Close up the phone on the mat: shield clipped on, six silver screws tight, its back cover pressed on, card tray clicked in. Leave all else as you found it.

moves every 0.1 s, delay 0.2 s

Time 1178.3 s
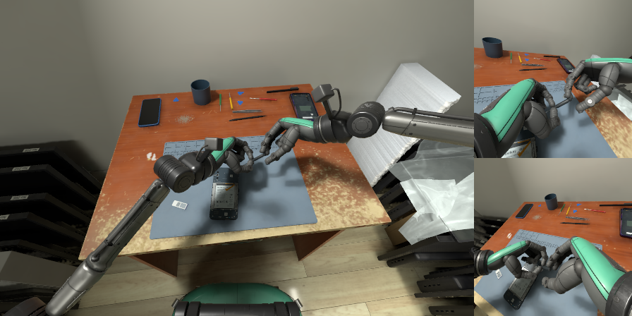C553 R519593326433568471479521596020t515515625i521550623m505550622r491533567l481534562e618532265 L513602325580560500499500400000t518464606i519447608m506456568r490459560l478459554e422595237 E500544

R499501498
Ri500501500
Ri500502500
Ri501502500
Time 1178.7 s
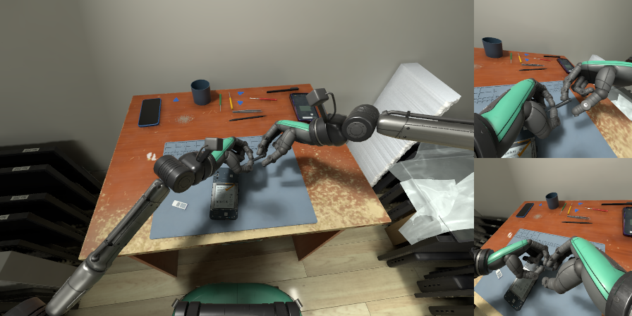C552 R518594326433569471479521596020t515515625i521550623m505550622r491533567l481534562e618532265 L513602325580560500499500400000t518464606i519447608m506456568r490459560l478459554e422595237 E500544

hold
Ri500499500m500499500
Rt499508500
hold
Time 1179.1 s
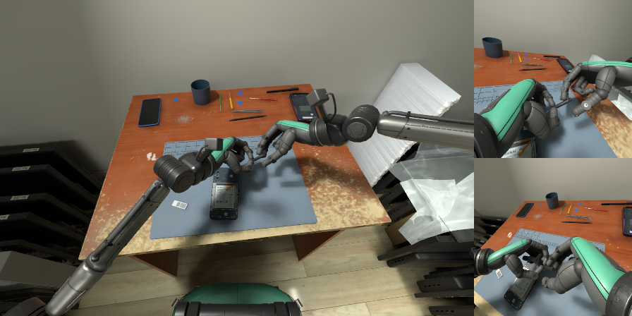C552 R518594326433568471479521596021t515515625i521551623m505550622r491533567l481534562e618532265 L513602325580560500499500400000t518464606i519447608m506456568r490459560l478459554e422595237 E500544

Rt500508500i500498499
Rt501508500i499497499m500501500
Ri499497499
Ri499497499
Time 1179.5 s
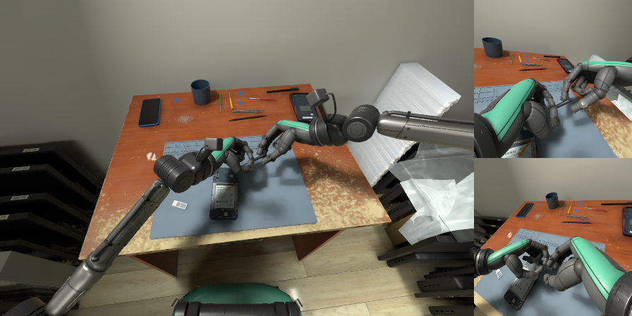C552 R518594326433568471479521596009t515526625i520550623m504550622r491533567l481534562e618532265 L513602325580560500499500400000t518464607i519447608m506456568r490459560l478459554e422595237 E500544

hold
Ri500499499m500499500
Ri501500500
Ri501502501 Lt499498499
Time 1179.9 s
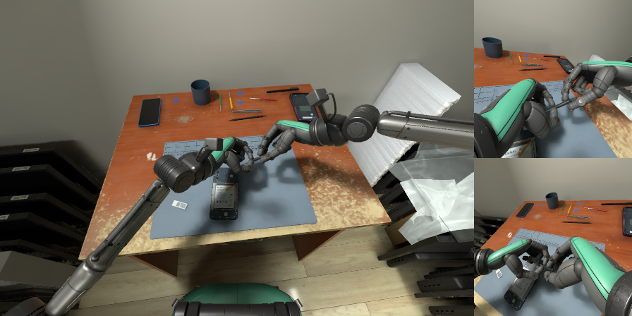C552 R518594326433568471479521596006t515528625i520548622m504551622r491533567l481534562e618532265 L513602325580560500499500400000t518464607i519447608m506456568r490459560l478459554e422595237 E500544

Ri501503501
Ri500502501
hold
Rt500505500i500498499m500498498
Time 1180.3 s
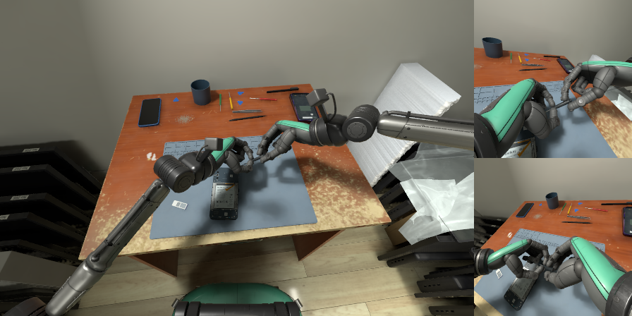C552 R518594326433569471479521596007t515528625i521550623m504550622r491533567l481534562e618532265 L513602325580560500499500400000t518464607i519447608m506456568r490459560l478459554e422595237 E500544

hold
Rt500505500i500498499
Rt500506500i500498499m500499499
Rt499506500i499498499m500498498
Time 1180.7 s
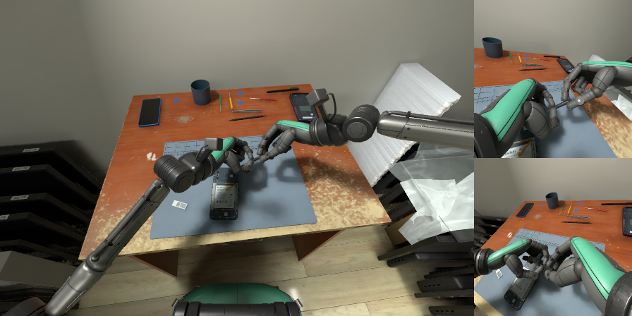C552 R518594326433568471479521596002t515532625i521549622m504549621r491533567l481534562e618532265 L513602325580560500499500400000t517464607i519447608m506456568r490459560l478459554e422595237 E500544

Rt499507499
Rt499511497i499497498m500497498
Rt500511496m501496497
Rt499510496
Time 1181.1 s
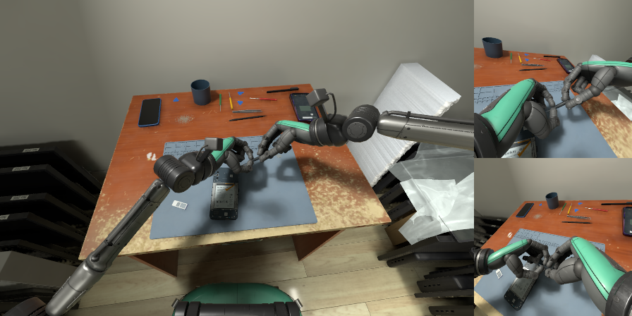C552 R518594326433568471479521596000t515534625i520549622m504549620r491533567l481534562e618532265 L513602325580560500499500400000t517464607i519447608m506456568r490459560l478459554e422595237 E500544

hold
Rt500502499
Rt500504499i500497499
Rt500506499
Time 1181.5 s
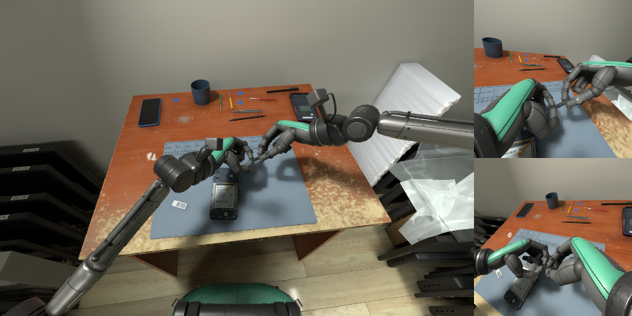C552 R518594326433569471479521596000t515534625i520549622m505549620r491533567l481534562e618532265 L513602325580560500499500400000t517464607i519447608m506456568r490459560l478459554e422595237 E500544

Rt499507499i500498499
Rt498507499m500497498 Lt500499499i500501499
Rt497508498m500498499 Lt501500500i500501500
Lt500501500i500499500
Lt500502500i500498500
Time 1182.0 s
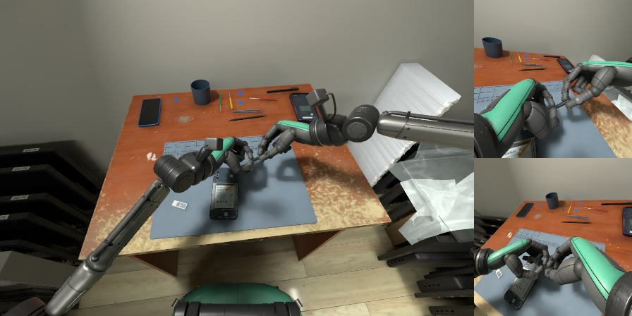C552 R518594326433569471479521596000t515534625i520549622m505549620r491533567l481534562e618532265 L513602325580560500499500400000t517464607i519447608m506456568r490459560l478459554e422595237 E500544

Lt500503500i500497500
Lt500503500i500496500
Lt500508500i499490500m500500502r500500502l500500502
Lt500505501m500500504r500501503
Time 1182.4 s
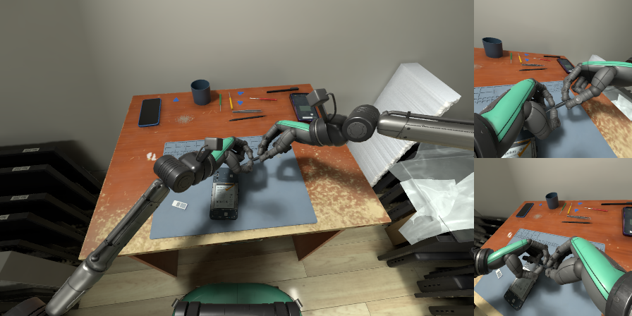C552 R518594326433569471479521596000t514534625i520549622m505550620r491533567l481534562e618532265 L513602325580560500499500400001t518467606i519445608m506456568r490459560l478459554e422595237 E500544

Lt500502500m500500505r500502503
Lr500501503l500500502
Li499499500m500500502
Lr500500502
